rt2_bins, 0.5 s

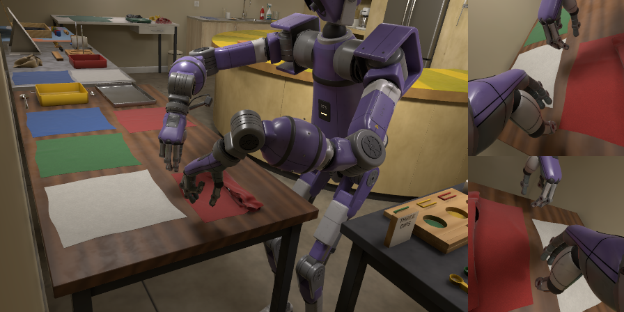R 563 -64 942, -2 -3 -100, 69 73 -3, 32, tips 15 23 124, 24 70 125, 6 70 125, -10 40 66. L 594 139 942, -2 3 -100, -54 84 3, 32, tips 15 -24 124, 24 -71 126, 6 -70 126, -10 -40 66. Base. Camera 1011 788 1409, -55 -72 -41, -81 58 8

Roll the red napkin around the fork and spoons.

0 122 124 117 131 126 187 171 128 128 128 128 128 128 128 128 128 128 128 128 123 121 117 124 127 67 171 128 128 128 128 128 128 128 128 128 128 128 128 128 128 128
